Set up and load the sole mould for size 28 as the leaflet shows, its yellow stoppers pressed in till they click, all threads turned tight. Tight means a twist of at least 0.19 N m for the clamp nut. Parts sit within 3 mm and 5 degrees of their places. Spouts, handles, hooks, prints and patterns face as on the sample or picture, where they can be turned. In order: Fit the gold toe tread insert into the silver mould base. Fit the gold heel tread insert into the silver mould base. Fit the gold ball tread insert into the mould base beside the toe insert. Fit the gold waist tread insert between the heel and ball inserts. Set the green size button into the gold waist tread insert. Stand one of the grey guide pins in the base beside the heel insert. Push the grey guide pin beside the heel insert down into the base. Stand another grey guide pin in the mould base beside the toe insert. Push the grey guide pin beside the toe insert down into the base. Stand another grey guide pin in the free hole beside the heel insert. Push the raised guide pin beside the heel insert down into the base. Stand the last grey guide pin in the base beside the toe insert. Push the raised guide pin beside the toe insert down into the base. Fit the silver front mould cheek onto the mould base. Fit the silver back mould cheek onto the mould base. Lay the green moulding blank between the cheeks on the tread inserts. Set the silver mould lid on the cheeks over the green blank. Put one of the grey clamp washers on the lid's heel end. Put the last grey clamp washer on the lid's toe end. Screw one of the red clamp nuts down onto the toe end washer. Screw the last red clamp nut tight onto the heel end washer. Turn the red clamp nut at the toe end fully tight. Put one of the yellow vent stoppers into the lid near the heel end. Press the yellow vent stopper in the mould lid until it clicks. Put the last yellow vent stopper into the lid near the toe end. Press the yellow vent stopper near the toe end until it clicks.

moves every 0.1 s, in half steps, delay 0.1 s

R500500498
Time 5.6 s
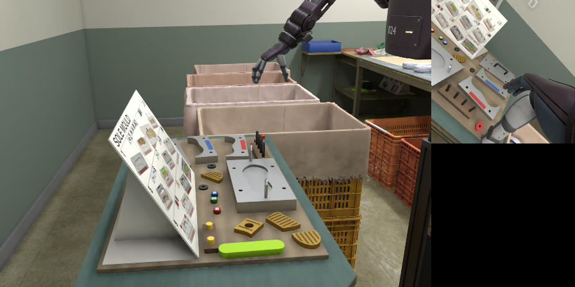C520 R544558560500600500401500487081t513490603i518589604m503590605r489590602l476588586e613467570

hold
Ri501500500r500491501l500498501
R498500496m501500500r500464495l502480506
Ri502500500m502500500r502446473l505455497
Rr502455456l506448474
Rl504465460
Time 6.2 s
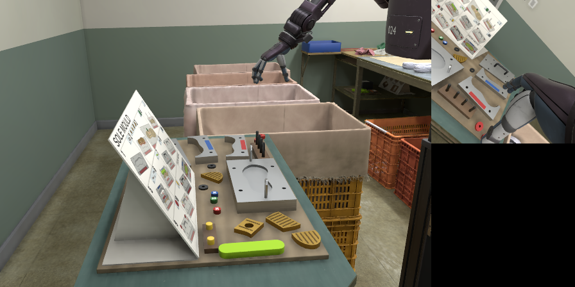C520 R544558560500600500401500487081t513490603i519589604m505590605r490544589l479556590e613467570

Rr501496480
Rl500499486
Rt500501500i500499500m500499500r500501495l500501495
R493506491500496500500t500512501i500485501m500488500
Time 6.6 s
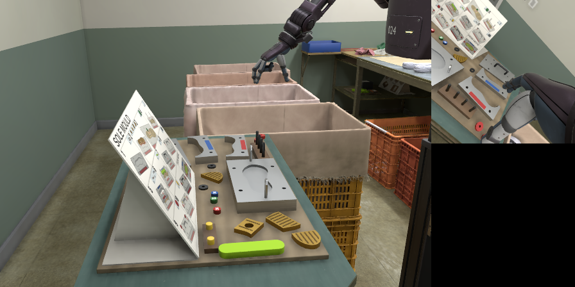C520 R544558560500600500401500487081t513489603i520589604m505590605r492533559l482532552e613467570

R481514482500492500500
R465528467500484500500t500510501m500488500
R448540452500478500500t500505500m500495500
R435548436500470500500m500499500
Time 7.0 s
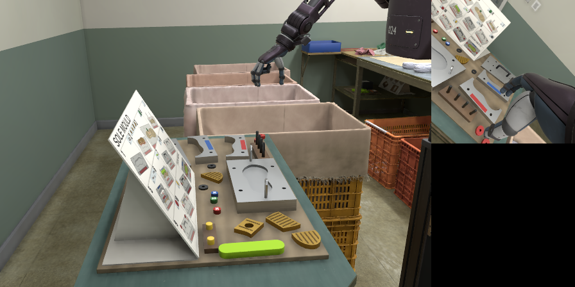C520 R540561556500600500402500480062t513501605i520574605m505577605r492534555l482533550e606472573

R430554428502466500500t500511500i500495500m500497500r500500499l500500499
R430556422502464500500t500502500i500499500m500499500r500499500l501500500
R432556418500464500500t500510500i500496500m500494499r500500499l501500499
R434556418500464500500t500497500i500503500m500499500r500500501l500500501
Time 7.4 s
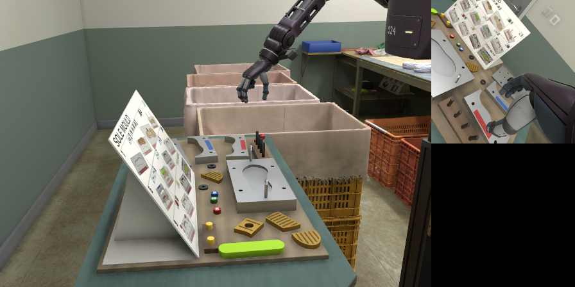C520 R526572543500600500409500459053t513508605i520572605m505575605r492534555l482533550e591487574

R432558418500466502500i500502500
R430558424500468502500
R428560426500470502500m500501500
R426560426500470500500
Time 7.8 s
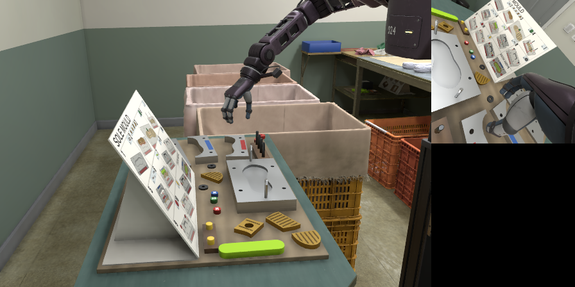C520 R513583529501600500420500440055t513506605i520573605m505573605r492534556l482533550e579508569

R428560428502472502500
R434562424502470502500
R444562419502468502500
R462562421500468500500
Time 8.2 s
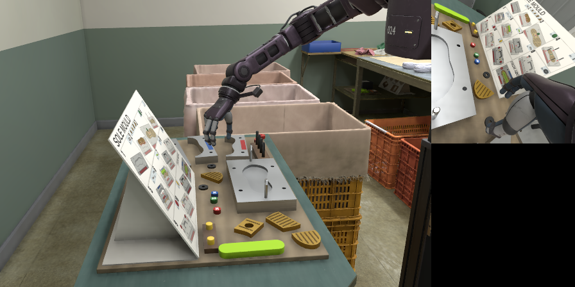C520 R499595515500600500434500425056t513505605i520573605m505574605r492534556l482533550e566524556

R484558430500472502500e459546438
R500550452502480502500
R504538474502490502500
R503524490
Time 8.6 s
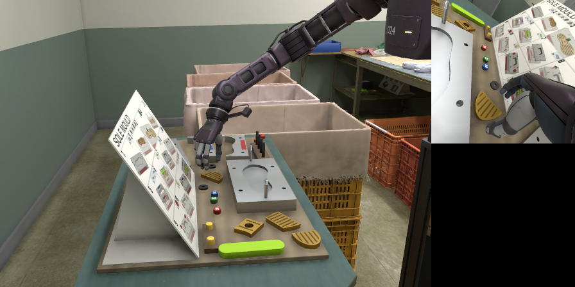C520 R496606503500600500447500415056t513505605i520573605m505574605r492534556l482533550e559532546

hold
hold
R502498498
hold
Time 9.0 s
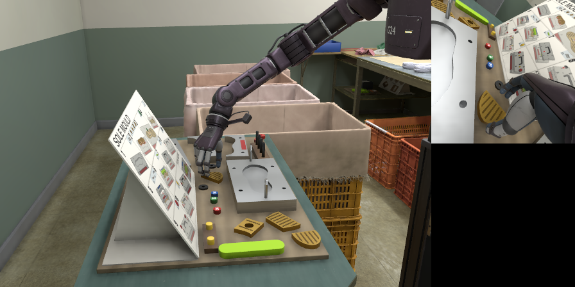C520 R496608502500600500447500415056t513505605i520573605m505574605r492534556l482533550e559533546

R504502498
R508510501500498500500
R510518501
R508522501
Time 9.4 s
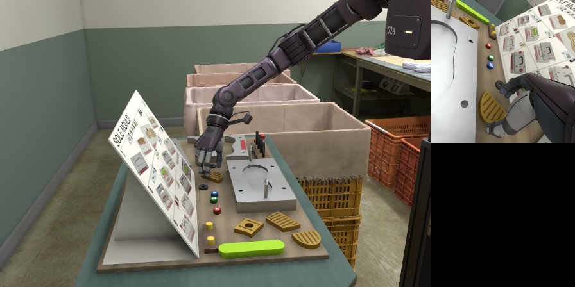C520 R497610503500600500448500415056t513505605i520573605m505574605r492534556l482533550e560534545

R504518498
R502510498
hold
hold
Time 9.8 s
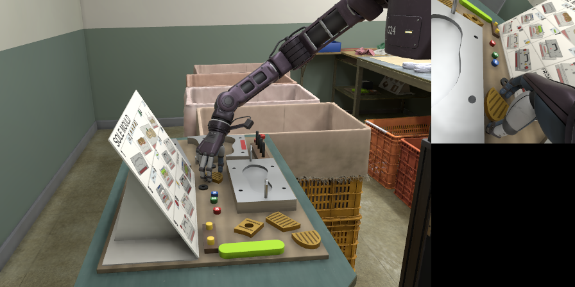C520 R497613503500600500448500414056t513505605i520573605m505574605r492534556l482533550e560535544

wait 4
R502498496
hold
hold
hold
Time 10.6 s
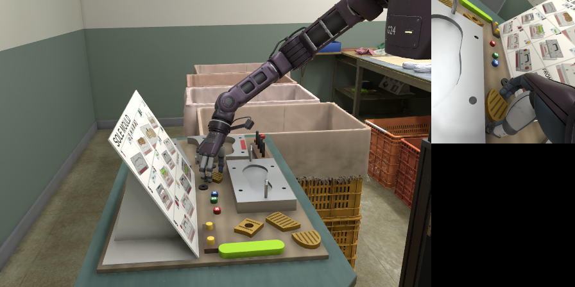C520 R497613502500600500448500414056t513505605i520573605m505574605r492534556l482533550e560535544

Rt500504500i500495500m500495500
hold
Rt500504500i500495500m500495500
Rt500504500i500495500m500495500
Rt500504500i500495500m500495500
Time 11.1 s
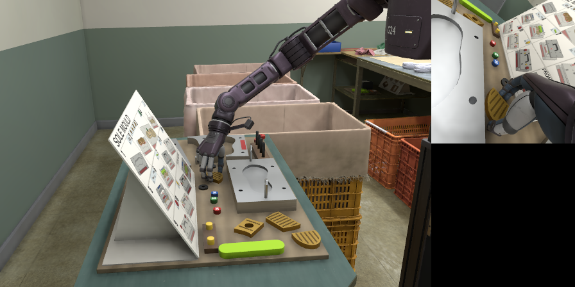C520 R497613502500600500448500414046t513509605i520568605m505568605r492534556l482533550e560535544

Rt500504500i500495500m500495500
Rt500504500i500499500m500495500
Rt500499500m500495500
Ri500501500m500495500
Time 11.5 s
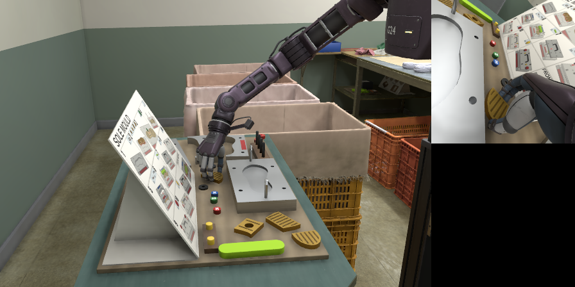C520 R497613502500600500448500414041t513511605i520566605m505563605r492534556l482533550e560535544

Rt500506499i500496499m500498499r500500499l501500499
Rt501518497i499491499m500494498r500500498l501500498
Rt502528493i499487497m500490496r500500497
Rt502528493i499487498m500488496l501500498
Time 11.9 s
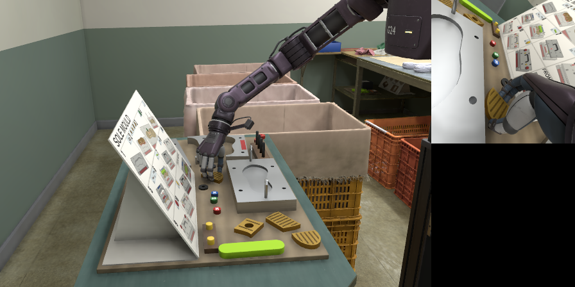C520 R497613503500600500448500414038t512513604i520564605m505562605r492534554l482533549e560535544

Rt502528493i499485497m500487496r500500498l501500498
Rr500500498
Rm499486496r500500498l500500498
Rt503528493r500500498l500500498
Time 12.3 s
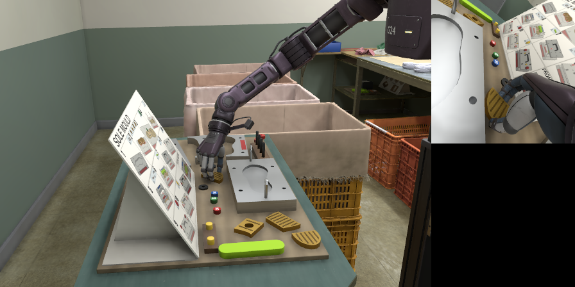C520 R497613502500600500448500414037t512513604i520563605m506561605r492534552l483533547e560535544

hold
R500488500r500500498l500500498
R500470500500498500500
R494452498502490500500
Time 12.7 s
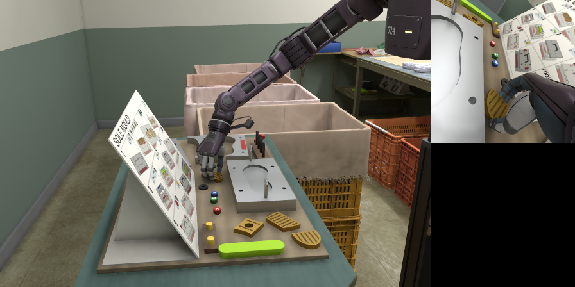C520 R497611503500600500449500414037t512513604i520563605m505561605r492533550l482533545e560534545

R486444495502478498500m500487495r500501498l500501499
R487450491504468496500
R495458490504460496500
R519470490506458497500
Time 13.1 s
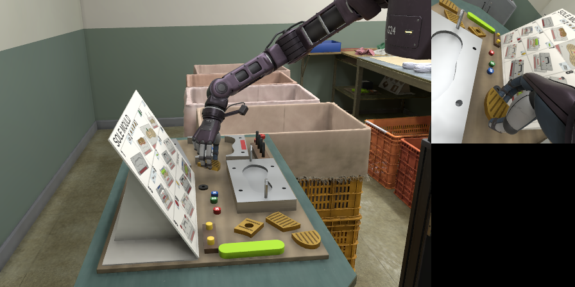C520 R495602502502600503465503406037t512513604i520563605m506561605r492534548l482534544e556530545

R545478492506458498500
R571488494506458498500
R587494493506458498500
R591496493506458498500
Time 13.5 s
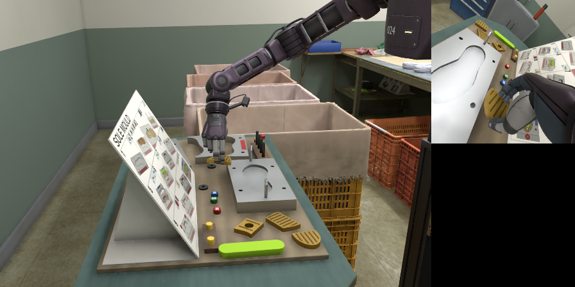C520 R506599500501600507493507400037t512513604i520563605m506561605r492534548l482534544e559528549

R589498497506458498500t504529492r500501499l500501499e522482530
R582502505506460498500
R571508510506466498500
R551518510504476498500
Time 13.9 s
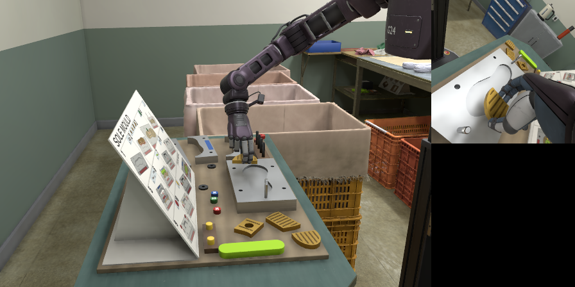C520 R522600501499599511519511402037t513513604i520564605m506561605r492535547l482535543e563525554

R528524506
R510520501500496500500
R502510496
R500502498
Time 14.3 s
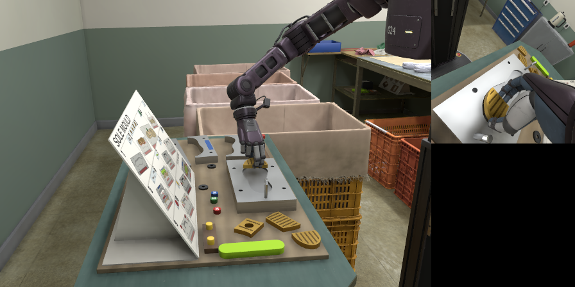C520 R525603502499599512524512404037t513513604i520564605m506561605r492535547l482535543e564526554

hold
hold
R500500496500498498500
R498502496498494498500
hold
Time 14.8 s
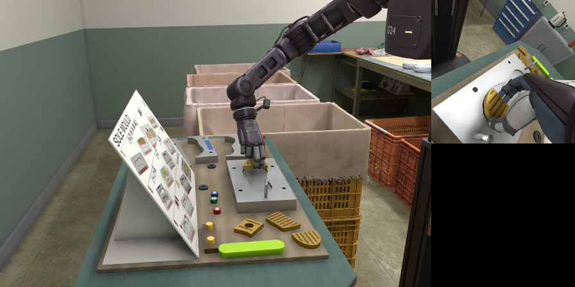C520 R525604502499599512525512404037t513513604i520564605m506561605r492535547l482535543e563527553

hold
hold
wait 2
R502500496500500498500
hold
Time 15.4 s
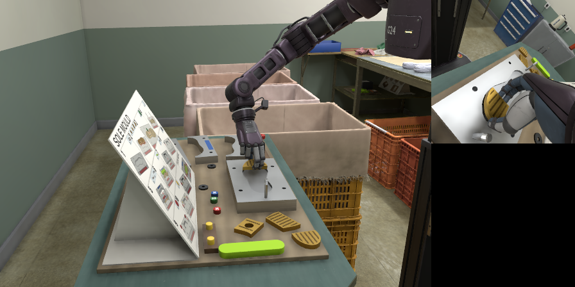C520 R525604502499599511527511404037t513513604i520564605m506561605r492535547l482535543e563527553

hold
R500498498
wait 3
R502500500
R502502500
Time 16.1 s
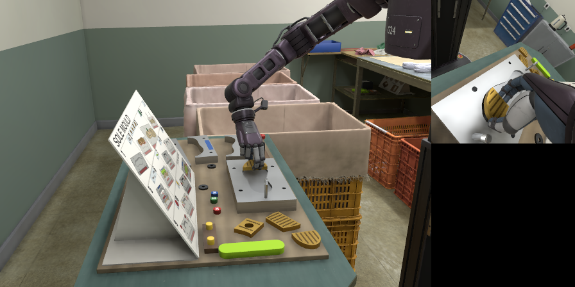C520 R525604502500599511527511404037t513513604i520564605m506561605r492535547l482535543e563528552

R502504498
R500506498
R500508498
R500508498
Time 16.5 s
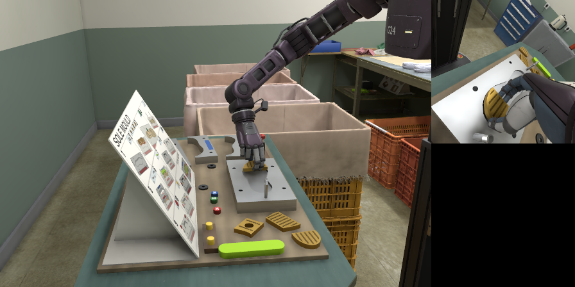C520 R525606502500599511527510404037t513513604i520564605m506561605r492535547l482535543e563528552

R502508498
hold
R502502498
R502498498r499501500
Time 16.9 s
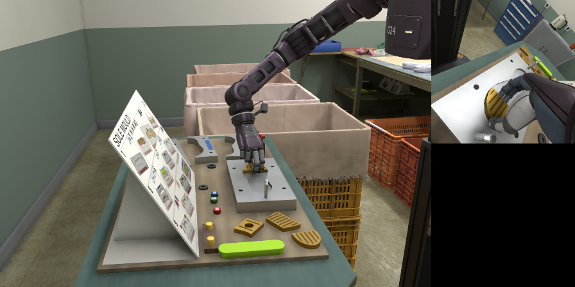C520 R525607502500599511527511404037t513513604i520564605m506561605r492536547l482535543e563529551

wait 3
Rt502528492
hold
hold
R500498500
hold
hold
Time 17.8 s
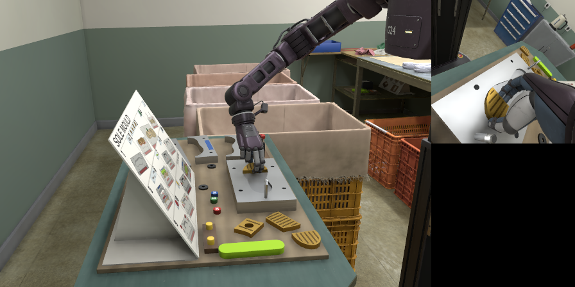C520 R525607502500599511527510404037t513513604i520564605m506561605r491536547l482535543e563529552

hold
Rt501516498i499492499m499493498
Rt500501500i500499500m500499500
Rt500498500i500502500m500502500
Rt500497500i500504500m500504500
Rt500493500i500509500m500511500r500500501l500500501
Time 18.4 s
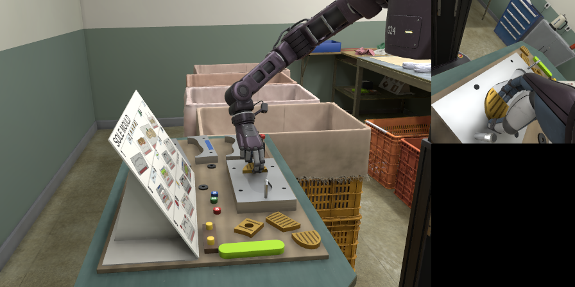C520 R525607502500599511527510404041t513510605i520565605m506562605r491536547l482535543e563529552

R502500500t500494500l500499503
Rt500497500i500504500r500498505
Rm500502500r500499503l501498505
Rt499501500r500499506l500500503
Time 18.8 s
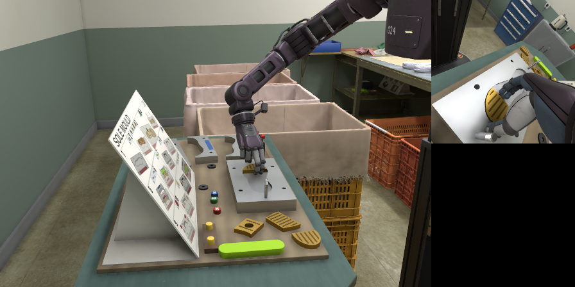C520 R525607502500599511527510404055t513505605i520573605m506572605r491535550l481534545e563529552

Rr500499504
Rl500500501
Rt500501500l501500501
Rr500500501
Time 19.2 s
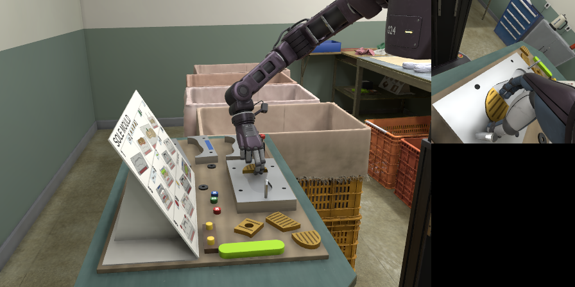C520 R525607502500599511527511404053t512506605i520572605m506572605r491534555l482534549e563529552

R500498498t500495500i500505500m500505500l500500501
R502484496t500494500i500507500m500507500l500500501
R505466492500502502500t500494500
R516460475498514502500
R528466454498526500500
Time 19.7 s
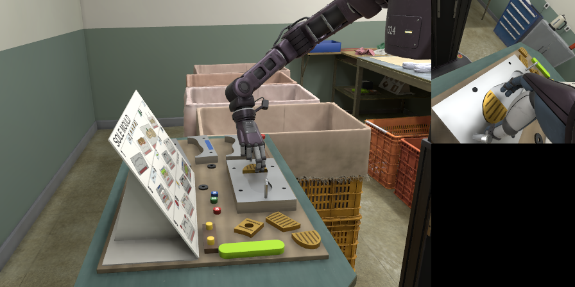C520 R526602501500599511524510404066t512500605i520579605m506579606r491534556l482534549e564526554

R539480439498536500500
R544488429498540500500l501499500
R549490422496542502500
R551490416496542502500l500499501
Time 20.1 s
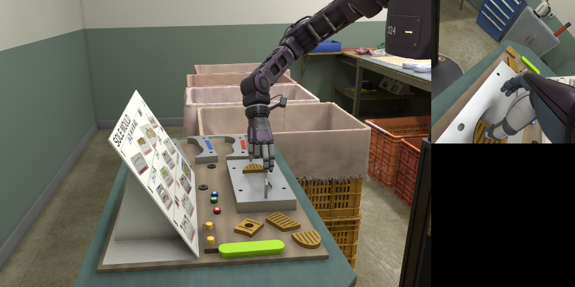C520 R534599488502600509499509400067t512500605i520579605m506579605r491534556l482533549e567527555

R550490406496542502500
R542490399496544500500
R531494396496544502500
R519498395496544502500
